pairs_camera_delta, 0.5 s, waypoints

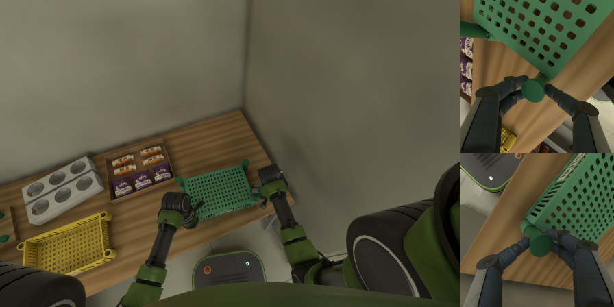R 128 191 953, -33 34 88, -85 -52 -12, 22, tips 0 -18 144, 12 20 146, -12 21 146. L -190 273 905, -25 24 94, 64 77 -3, 22, tips 0 18 144, 12 -21 146, -12 -20 146. Base. Camera 1021, 0 -51 -86

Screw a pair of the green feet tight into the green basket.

R: position x=-2 y=+2 z=-1 rotation rx=-0.3 ry=+38.3 rz=+65.3 grip=-15 thumb thumb_x=+0 thumb_y=+20 thumb_z=-8 index index_x=+0 index_y=-18 index_z=-6 middle middle_x=+0 middle_y=-19 middle_z=-7 | L: position x=-2 y=+0 z=+0 rotation rx=-0.1 ry=+37.9 rz=+65.3 grip=-15 thumb thumb_x=+0 thumb_y=-19 thumb_z=-8 index index_x=+0 index_y=+18 index_z=-6 middle middle_x=+0 middle_y=+16 middle_z=-5 | base forward=+0 left=+0 turn_left=+0.0
